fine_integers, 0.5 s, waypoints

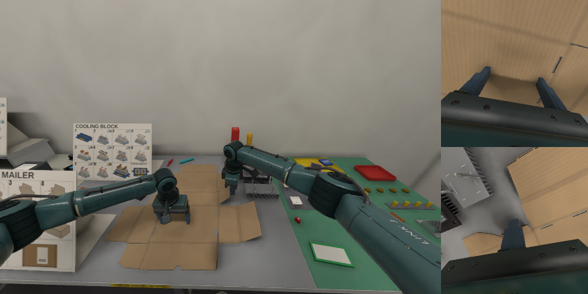R 569 -48 62, 0 -1 -100, -98 22 -1, 0. L 465 178 15, 1 0 -100, 0 100 0, 90. Base. Camera 116 -1 545, 87 1 -50, 1 -100 0
56852,-4833,6188,19588,-24483,208,0,46542,17824,1478,8,31303,-1,9010,0,0,0

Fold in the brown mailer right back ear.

57004,2128,6958,19671,-24479,50,0,46534,17814,-8,15,31319,-71,9000,0,2,1
